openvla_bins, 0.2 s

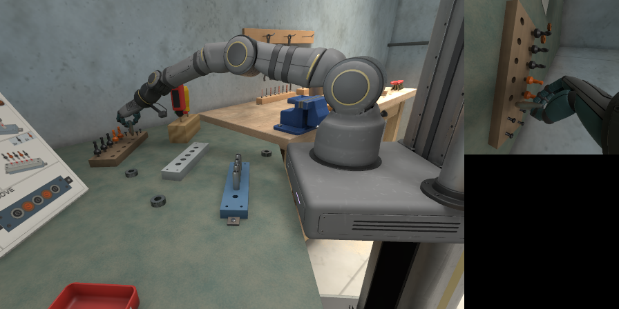R -377 -116 860, -32 42 85, -87 22 -43, 10, tips 13 27 104, 20 49 106, 5 51 105. Base. Camera 1167, -4 -92 -39

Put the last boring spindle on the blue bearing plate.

137 122 114 128 131 129 0 128 128 128 128 128 128 128 128 128 128 128 128
